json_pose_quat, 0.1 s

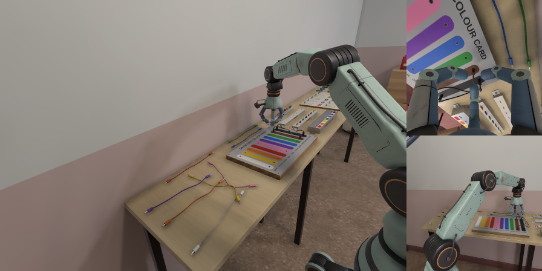R 507 -337 70, 1 0 -100, 53 -85 0, 27, tips 0 -21 133, 19 11 132, -19 11 133. Base. Camera 53 584 495, 66 -62 -42, -72 -69 -9
{"arm": {"position": [0.507, -0.337, 0.070], "rotation": [0.000, 0.961, 0.275, 0.003], "gripper": 0.027, "thumb": [0.000, -0.021, 0.133], "index": [0.019, 0.011, 0.132], "middle": [-0.019, 0.011, 0.133]}, "base": [0.000, 0.000, 0.000]}

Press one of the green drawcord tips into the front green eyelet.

{"arm": {"position": [0.532, -0.300, 0.085], "rotation": [0.010, 0.932, 0.361, 0.025], "middle": [-0.018, 0.011, 0.133]}}
